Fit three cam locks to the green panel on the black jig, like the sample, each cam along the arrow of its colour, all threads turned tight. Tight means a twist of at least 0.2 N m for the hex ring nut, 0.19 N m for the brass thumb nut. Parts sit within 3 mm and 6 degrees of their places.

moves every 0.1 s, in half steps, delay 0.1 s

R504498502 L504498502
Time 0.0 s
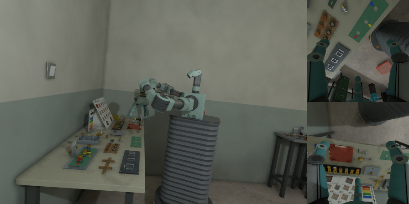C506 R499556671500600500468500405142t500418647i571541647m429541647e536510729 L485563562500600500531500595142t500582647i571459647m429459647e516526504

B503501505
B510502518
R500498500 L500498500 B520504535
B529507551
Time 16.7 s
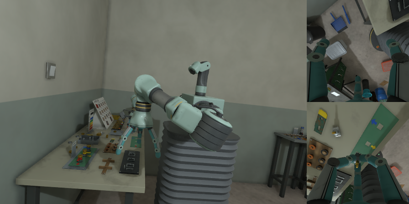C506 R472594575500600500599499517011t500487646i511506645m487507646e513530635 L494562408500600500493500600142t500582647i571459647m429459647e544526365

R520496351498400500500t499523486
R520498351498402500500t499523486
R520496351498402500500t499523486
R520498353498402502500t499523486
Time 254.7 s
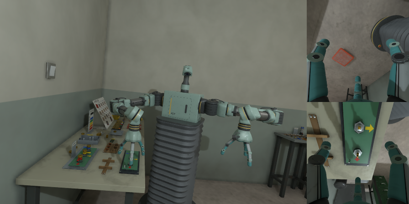C506 R481603480500600500592500461142t500419647i570540647m430540647e443544540 L627583470500600500407499537142t500582647i571459647m429459647e688528505

Rt500500499
Rt500507501i496498500m504498500
Rt500525506i481489505m519489505
Rt500532507i478487506m522487506
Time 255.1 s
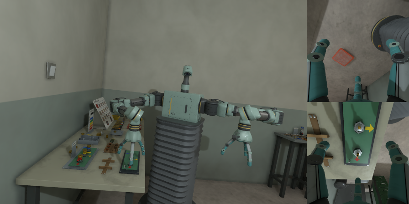C506 R481603480500600500592500461142t500419646i569540647m431540647e443544540 L627583470500600500407499537142t500582647i571459647m429459647e688528505

Rt500532505i478487504m522487504
Rt500521501i478487501m522487501
Rt500513499i482490500m518489500
Rt500509498i486492498m515491498
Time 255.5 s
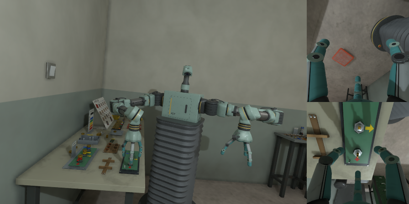C506 R481603480500600500592500461080t500456653i544525653m456525652e443544540 L627583470500600500407499537142t500582647i571459647m429459647e688528505

Rt500509496i490494497m510494497
Rt500511495i493496497m507496497
Ri493496496m506497496
Rm505497497
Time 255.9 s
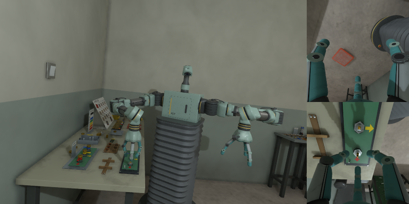C506 R481603480500600500592500461048t500469649i528516650m472516650e443544540 L627583470500600500407499537142t500582647i571459647m429459647e688528505

Rt500502499
hold
hold
R500500502500480500500t500490494i507504490m493504490
R500502502500456500500t500493490i504502486m496503486
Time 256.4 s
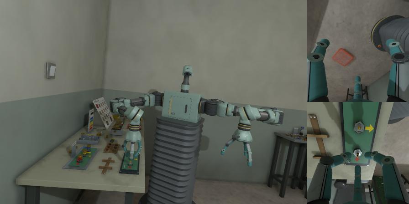C506 R481603480500600500592500461038t500473647i524514647m477513647e443544540 L627583470500600500407499537142t500582647i571459647m429459647e688528505

R500504502500424500500t500496487
R498504502500402500500t500505491i497498494m503498494
R498506502500390500500i499499498m501499498
R498506504500390500500t500504498i495497499m504497499e500488498
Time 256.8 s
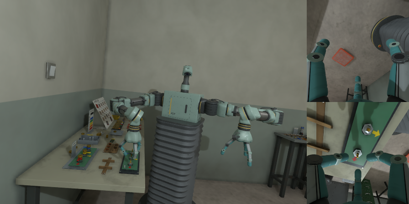C506 R481604480500600500600500498045t500469634i526515633m474515633e443541539 L627583470500600500407499537142t500582647i571459647m429459647e688528505

R500504504498408500500t500503499
R500506504500432500500t500498502i492495496m508495496
R500516502500462500500t500496501i499500500m501499500
R498528502t500503498i498499499m502499499
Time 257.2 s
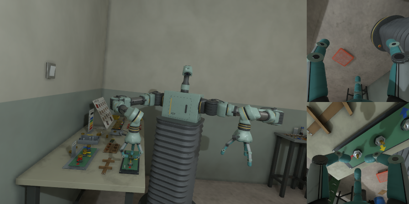C506 R481605480500600500582500557033t500472634i520511631m480511631e443539539 L627583470500600500407500537142t500582647i571459647m429459647e688528505

R500540504t500504499i502502502m498502502
R500542504
R500538502
R500528502
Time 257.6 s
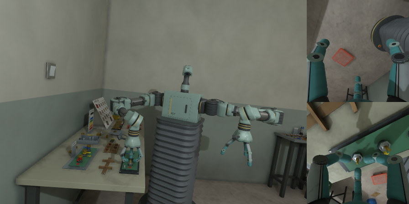C506 R481612480500600501580500560033t500475633i521512632m479512632e444543539 L627583470500600500407499537142t500582647i571459647m429459647e688528505

R500516502
hold
hold
hold
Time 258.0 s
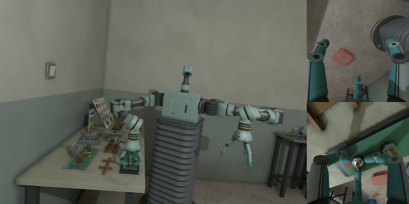C506 R481616480500600500580500560034t500475633i521513633m479513633e444545539 L627583470500600500407499537142t500582647i571459647m429459647e688528505

Rt500505500i496498500m503498500
Ri496497500m504497500
R498498504t500505500i496497500m504497500
Rt500504500i496497500m504497500
Rt500503500i496497500m504498500
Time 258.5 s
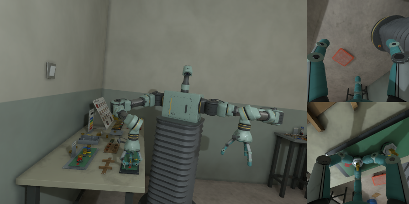C506 R481616480500600500580500560025t500480633i518510633m482510633e444545539 L627583470500600500407499537142t500582647i571459647m429459647e688528505

Rt500498500i495497500m501500500
Rt500502498i495497497m505497497
Rt500510493i486492489m515492489
Rt500515490i481490483m520489484
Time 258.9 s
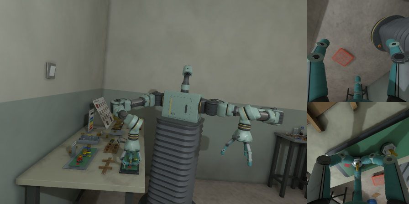C506 R481616480500600500580500560020t500481632i515508633m484509633e444545539 L627583470500600500407499537142t500582647i571459647m429459647e688528505

Rt500514491i482490484
Ri482489484m520490484
Rt500514491i482488483m521489483
R500498502500506500500i481487483m522489483
R500498502500536500500t500515490i481487482m523489482
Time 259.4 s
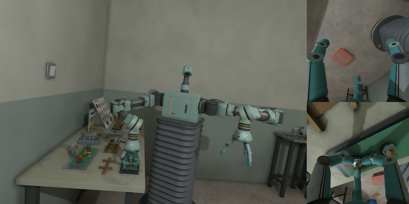C506 R481616480500600500580500560019t500482632i514509632m483508632e444545539 L627583470500600500407499537142t500582647i571459647m429459647e688528505

R500498502500570500500i480487481m523489481
R500498502500596500500m524489480
R500498502500604500500t500514491i482487483m522490483
R500498502500606500500t500513491i482488484
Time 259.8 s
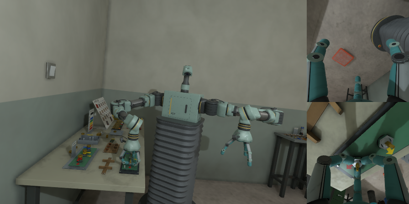C506 R481616480500600500595500530019t500482632i514509632m483508632e444548539 L627583470500600500407499537142t500582647i571459647m429459647e688528505

R498498502500602500500i482487483
R498498502500586500500t500516489i479486480m524489480
R498498502500568500500t500517487i477485477m526488477
R498498502498554500500t500518487i476485476m527487476
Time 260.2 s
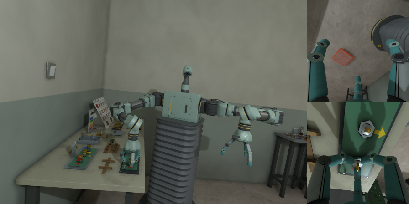C506 R481616480500600501595500469019t500482632i514509632m484509632e445552540 L627583470500600500407499537142t500582647i571459647m429459647e688528505

R498498502498550500500
R498498502500548500500
R498498502500546500500
R498498502500534500500
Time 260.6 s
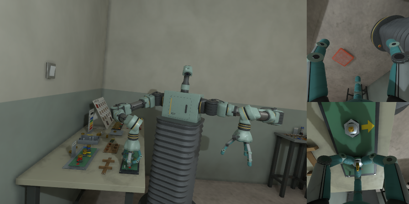C506 R481616480500600500581500441019t500482632i515509633m484509633e445554541 L627583470500600500407499537142t500582647i571459647m429459647e688528505

hold
hold
hold
Rt500514490i479488482m521489482
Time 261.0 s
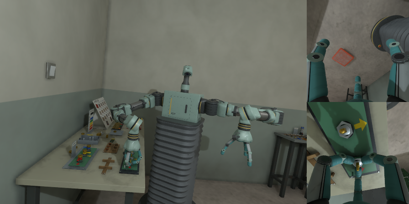C506 R481616480500600500572500431020t500482632i516508633m485510633e446555541 L627583470500600500407499537142t500582647i571459647m429459647e688528505

Rt500505497i492495495m508496495
Rt500499500i501500500m499500500
Rt500498500i502501500m498501500
Rt500496500i503502500m497502500
Rt500495500i504502500m496502500
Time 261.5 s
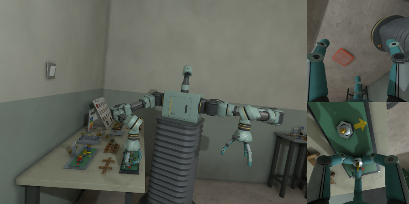C506 R481616480500600500571500430023t500481632i517509633m484511633e446555541 L627583470500600500407499537142t500582647i571459647m429459647e688528505

Rt500495500i506504500m495502500
Ri504503500
Ri502502500
hold
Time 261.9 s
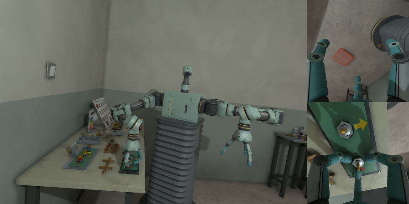C506 R481616480500600500571500430034t500475632i522513633m479513633e446556541 L627583470500600500407499537142t500582647i571459647m429459647e688528505

R500498502500492500500
R500496502500458500500
R500496502500418500500
R500496504500388500500
R500498504500378500500
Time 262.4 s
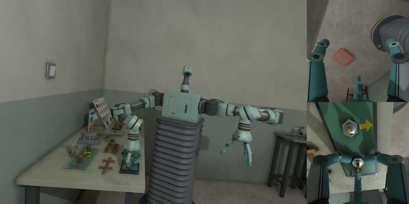C506 R481616480500600500585500447034t500475632i522513633m478513633e445554541 L627583470500600500407500537142t500582647i571459647m429459647e688528505

R500498504500376500500
R500498502500382500500
R500498504500418498500
hold
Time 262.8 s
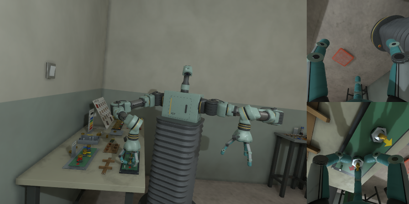C506 R481616480500600500598500519034t500475632i522513633m478513633e445548539 L627583470500600500407500537142t500582647i571459647m429459647e688528505

R500498502500490500500
hold
R500498502
Rt500505501i496498500m504498500
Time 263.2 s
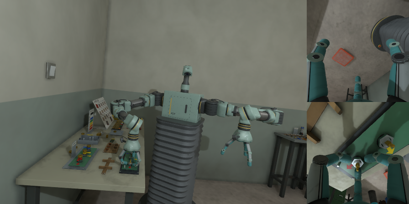C506 R481616480500600500593500536034t500475632i522513633m478513633e444547539 L627583470500600500407500537142t500582647i571459647m429459647e688528505

Rt500506501i495497500m505497500
Rt500505500
Rt500504500i495497500m505497500
Rt500503500i495497500m505497500
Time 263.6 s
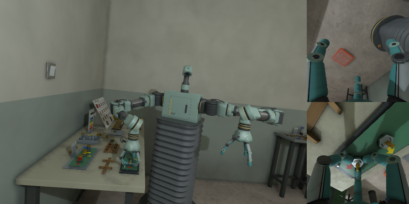C506 R481616480500600500593500536025t500480633i518510633m482511633e444547539 L627583470500600500407499537142t500582647i571459647m429459647e688528505

Rt500498500i495497500m500500499
Rt500502497i495497496m506496496
Rt500511492i486492488m515491488
Rt500515490i481490483m520488484
Ri482490486m519489485
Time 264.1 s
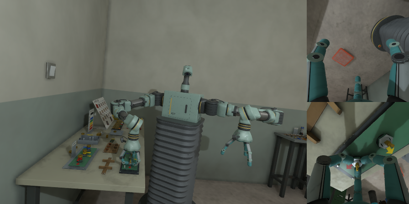C506 R481616480500600501593500536019t500482632i514508632m484509632e444547539 L627583470500600500407499537142t500582647i571459647m429459647e688528505

Ri482490485m520488484
Rt500514491i481489484
Rm521488483
Rt500515490i480488483m521487482
Ri480488482m522487481
R498498502500512500500t500516489i479488481
R498498502500522500500m523486480
R498498502498532500500t500517489i478487480m523486479
R498498502498534500500t500517488i477487478m523485478
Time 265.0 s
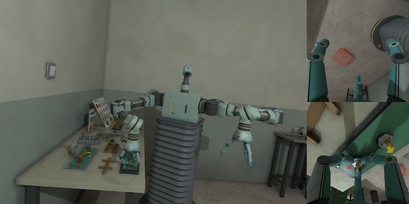C506 R481616480499600501595500531019t500482632i515508632m485510632e445547539 L627583470500600500407499537142t500582647i571459647m429459647e688528505

R498498504498534498500
R498498504500532498500t500518487i475487477m523484477
R498498504500522500500i474487476m524483476
R500500504500514500500
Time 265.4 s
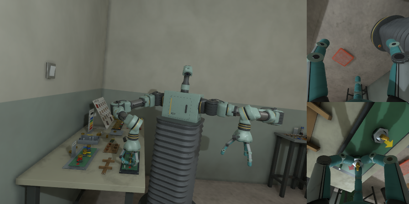C506 R481616480500600500599500513020t500482632i516508633m485510633e444548540 L627583470500600500407499537142t500582647i571459647m429459647e688528505

hold
hold
R498500504500502500500
hold
hold
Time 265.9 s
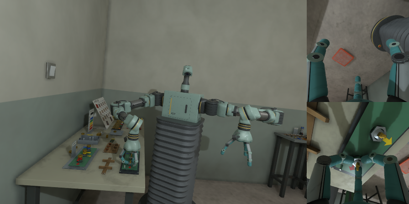C506 R481616480500600500600500508020t500481632i516508633m486510633e445549540 L627583470500600500407499537142t500582647i571459647m429459647e688528505

R498500504500514500500
R498500504500526500500t500519486i473488475m523482475
R498500504500536500500
R498500504500536500500
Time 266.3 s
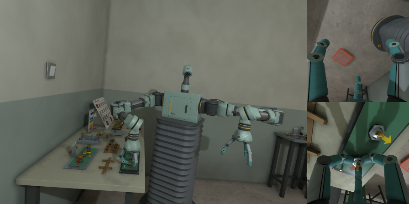C506 R481616480500600500600500500020t500482632i516508633m486510633e445549540 L627583470500600500407499537142t500582647i571459647m429459647e688528505

R498500504500538500500
R498500504500536500500
R498500504500526500500
hold
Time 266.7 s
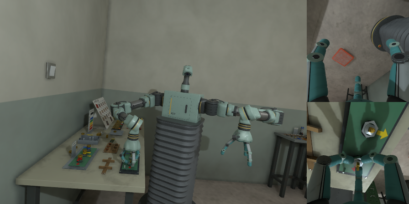C506 R481616479500600500598500479020t500481632i517507633m486511633e445551540 L627583470500600500407499537142t500582647i571459647m429459647e688528505

Rm521480475
hold
hold
Rt500519486i471489474m521479475
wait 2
Rt500510494i483494489m513489489
Rt500500499i499500500m501500500
Rt500498500i501501500m499501500
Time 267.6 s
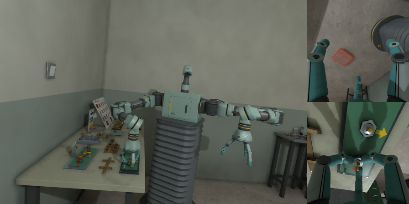C506 R481616479500600501598500478020t500481632i517507633m486511633e445551540 L627583470500600500407499537142t500582647i571459647m429459647e688528505

Rt500497500i502501500m497501500
Rt500495500i504502500m496502500
R500498504498502500500t500495500i505504500m494502500
Rt500497500i503504500m494501500
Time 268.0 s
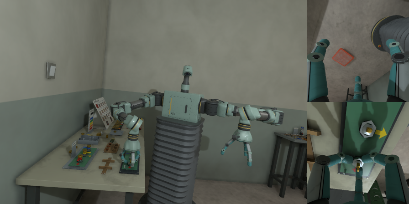C506 R481616480500600501597500477026t500478632i519508633m484513633e445551540 L627583470500600500407500537142t500582647i571459647m429459647e688528505

Rm496499500
Ri500501500
hold
R500486502
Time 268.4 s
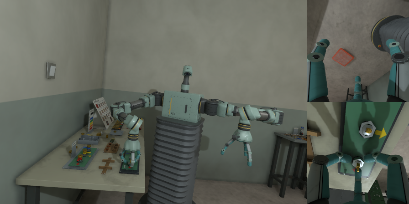C506 R481616480500600500597500476034t500475632i522512633m478513633e445551540 L627583470500600500407499537142t500582647i571459647m429459647e688528505

R500468502
R493440509500498500500
R480418522500494500500
R457422546500488500500
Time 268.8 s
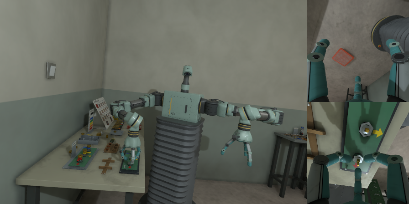C506 R481610480500600500597500476034t500475632i522512633m478513633e444548540 L627583470500600500407499537142t500582647i571459647m429459647e688528505

R428448573500484500500
R407480595502482498500
R396494603500480498500
R396498605500480498500
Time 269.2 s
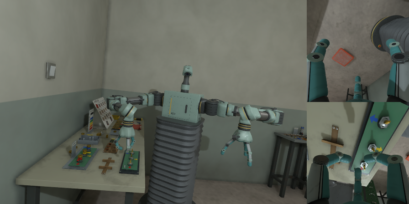C506 R468601493500600500599500486034t500475632i522512633m478513633e434541552 L627583470499600500407499537142t500582647i571459647m429459647e688528505

R396498605500480500500
R398498606502480500500
R398498604502480500500
R405506598500480500500
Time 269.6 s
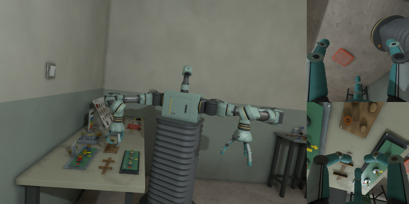C506 R450601512500600500600500499034t500475632i522512633m478513633e424539574 L627583470500600500407499537142t500582647i571459647m429459647e688528505

R414522587500482500500
R437536566500486500500
R464542536
R488534515
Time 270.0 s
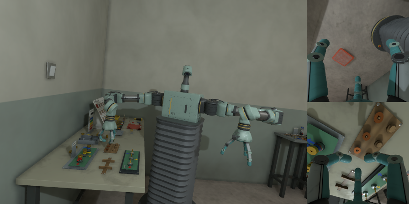C506 R436606526501600500600499509034t500475632i522512633m478513633e420537594 L626583470500600500407500537142t500582647i571459647m429459647e688528505

hold
hold
R500498500
R500498502
hold
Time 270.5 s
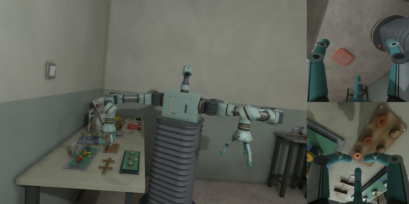C506 R435609527500600500600500509034t500475632i522512633m478513633e421539595 L626583470500600500407500537142t500582647i571459647m429459647e688528505

R500508502
R502528500500498502500
R502542498
R502544498
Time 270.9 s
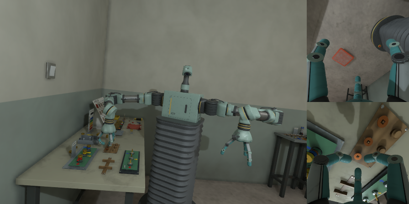C506 R435611527500600500600500509034t500475632i522512633m478513633e421540595 L626583470500600500407500537142t500582647i571459647m429459647e688528505

R500532500
hold
hold
hold
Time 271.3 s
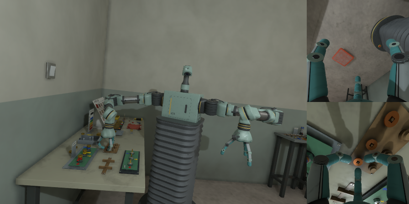C506 R435618526500600500599500510034t500475632i522512633m478513633e421543594 L626583470500600500407500537142t500582647i571459647m429459647e688528505

Rt500504501i496498500m504497500
Rt500505501i495498500m505497500
Rt500505500i495498500
Rt500504500i495498500m505497500
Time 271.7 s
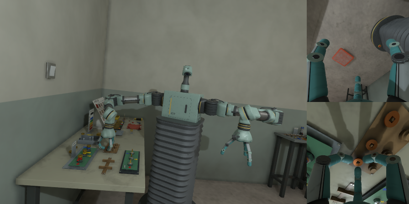C506 R435618526500600500599500510026t500479633i518510633m482511633e421543594 L626583470500600500407500537142t500582647i571459647m429459647e688528505

Rt500504500i495497500m505497500
Ri495497500m505497500
Rt500504499i499500499m501500499
Rt500501498i497499497m503498497
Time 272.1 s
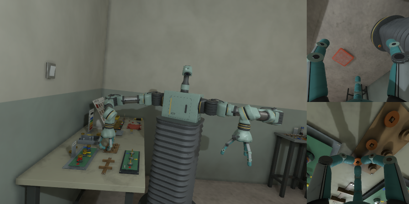C506 R435618526500600500599500510018t500483633i515508634m485508634e421543594 L627583470500600500407500537142t500582647i571459647m429459647e688528505

Rt500502497i495497496m505497496
Rt500501498
R500496502
R500480502
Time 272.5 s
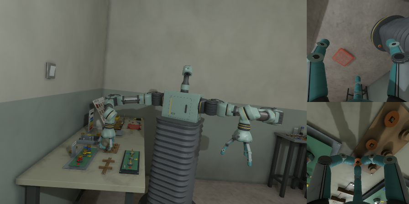C506 R435618526500600500599500510017t500483632i514508632m486508632e421543594 L627583470500600500407500537142t500582647i571459647m429459647e688528505

R502456500m505498498
R507422493
R520404482
R547420455
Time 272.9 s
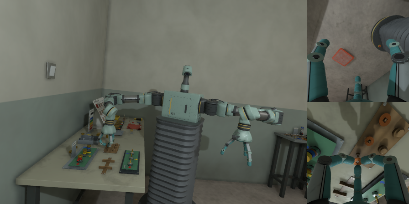C506 R436609526499600500599501510017t500482632i514508632m486508633e421540594 L626583470500600500407500537142t500582647i571459647m429459647e688528505

R578454428
R597484406
R602494398500502500500
R602496398
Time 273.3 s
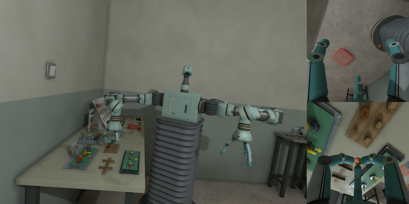C506 R449601513500600500599500510017t500482632i514508632m486508633e422538581 L626583470500600500407500537142t500582647i571459647m429459647e688528505

R603496401
R603498403
R601498404500502498500
R594502410
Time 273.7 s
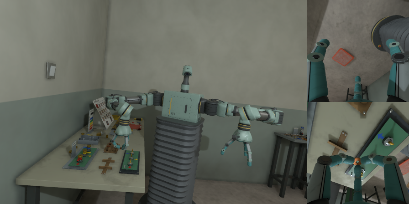C506 R467601494499600500600501509017t500482632i514508632m486508633e430540558 L627583470500600500407500537142t500582647i571459647m429459647e688528505

R583508421
R558518444498500500500
R531526471
R511520491
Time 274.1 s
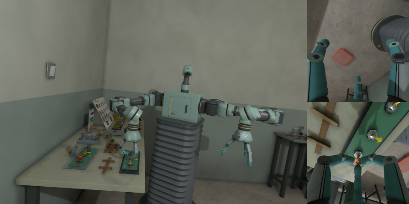C506 R481603480500600501600500509017t500482632i514508632m486508633e442542541 L627583470500600500407499537142t500582647i571459647m429459647e688528505

hold
R500500502
Rm504497497
hold
hold
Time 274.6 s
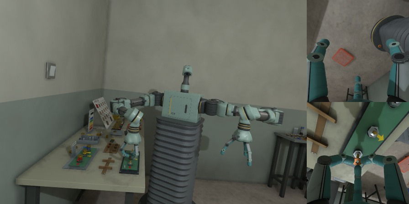C506 R481606479500600500600500509017t500482632i514508632m486508633e444544539 L627583470500600500407499537142t500582647i571459647m429459647e688528505

R500508504500496500500
R500518504500494500500
R500526504500494500500
R500524504
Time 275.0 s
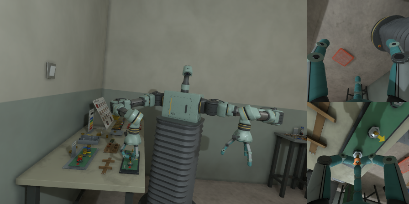C506 R481608480500600500599500511017t500482632i514508632m486508633e444545539 L627583470500600500407499537142t500582647i571459647m429459647e688528505

hold
hold
Ri497497498m504497496
hold
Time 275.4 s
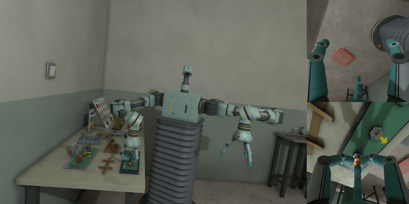C506 R481610480500600500599500512017t500482632i514508632m486508633e444547539 L627583470500600500407499537142t500582647i571459647m429459647e688528505

R500498502
R500500502
R500504502500498500500
R500510504500496500500
